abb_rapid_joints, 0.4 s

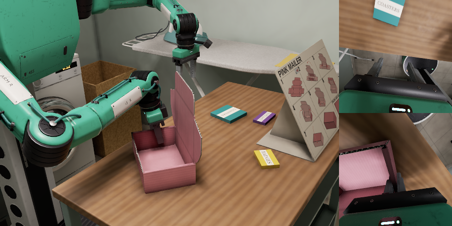R joints 58 11 -86 100 51 -86 47, 475 88 37, 13 12 -98, -64 77 1, 9. L joints 72 77 -86 123 79 -81 32, 442 388 141, 0 0 -100, -24 -97 0, 70. Torso joints 683. Base. Camera 987 -801 633, -42 79 -44, 89 45 -5
T_ROB_R: MoveAbsJ [57.9,11.1,-85.6,100.0,51.3,-85.8,47.1], vmax, fine, tool0;
T_ROB_R: g_MoveTo 8.8;
T_ROB_L: MoveAbsJ [72.3,77.4,-85.9,123.1,79.3,-81.0,32.5], vmax, fine, tool0;
T_ROB_L: g_MoveTo 69.8;
Set_torso [683.4];
Set_base [0.0,0.0,0.0];

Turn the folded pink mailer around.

T_ROB_R: MoveAbsJ [56.4,7.8,-81.1,92.5,47.5,-89.7,65.5], vmax, fine, tool0;
T_ROB_R: g_MoveTo 0.0;
T_ROB_L: MoveAbsJ [71.9,77.8,-85.6,123.7,79.1,-81.0,46.4], vmax, fine, tool0;
Set_base [0.1,-0.1,0.0];
